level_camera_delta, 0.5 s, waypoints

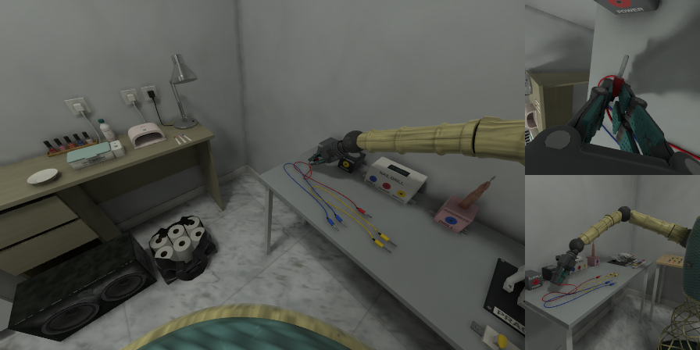R 259 540 743, -41 75 52, 38 66 -65, 12. Base. Camera 604, 0 65 76, 100 0 0

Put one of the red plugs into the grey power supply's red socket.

R519518550506490494488 B500500500
